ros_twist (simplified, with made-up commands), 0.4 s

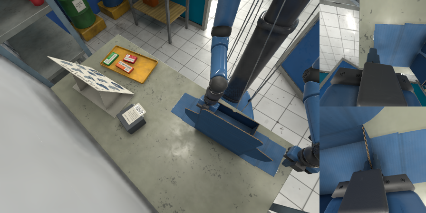R 475 -83 21, 44 -1 -90, -5 -100 -1, 6. L 475 327 49, 3 2 -100, -16 -99 -3, 0. Base. Camera 791 -15 820, -28 -34 -90, -57 81 -13

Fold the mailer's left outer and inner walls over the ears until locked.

right_twist: {linear: {x: 0.000, y: 0.000, z: 0.000}, angular: {x: 0.00, y: 0.00, z: 0.00}}
right_gripper: {position: 0.000}
left_twist: {linear: {x: -0.003, y: 0.016, z: -0.085}, angular: {x: -0.03, y: 0.06, z: 0.25}}
left_gripper: {position: 0.001}
cmd_vel: {linear: {x: 0.000, y: 0.000}, angular: {z: 0.000}}
